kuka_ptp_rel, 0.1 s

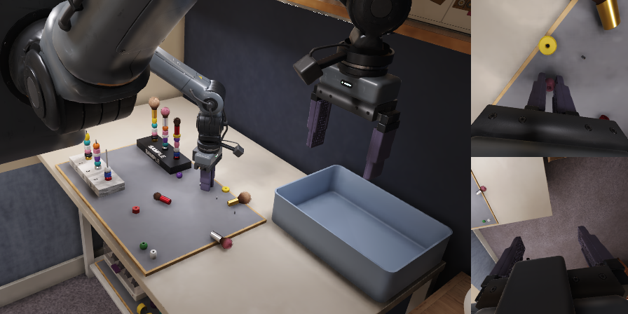R joints 3 132 6 126 -68 38 135, 344 -409 485, 0 0 -100, 0 -100 0, 94. L joints 72 14 -117 50 -55 5 -109, 562 190 23, 0 0 -100, -87 -50 0, 16. Torso joints 687. Base. Camera -151 -746 792, 57 66 -49, 78 -62 7

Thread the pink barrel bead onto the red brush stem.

L: PTP_REL {A1 1.05, A2 1.43, A3 0.47, A4 2.72, A5 -0.70, A6 -0.78, A7 0.68}
L: GRIP(12.8)
